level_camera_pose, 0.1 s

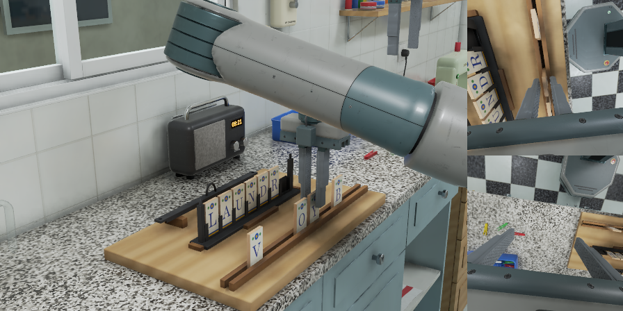R 410 193 1451, 0 100 0, -58 0 -82, 128. L 151 446 1100, 0 100 0, 81 0 -58, 22. Base. Camera 531, -1 30 95, 100 2 0
R603548613500600500442500418128 L538612525500600500581500442022 B500500500

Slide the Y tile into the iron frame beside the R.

R602548613 L538612525500600500581500442000
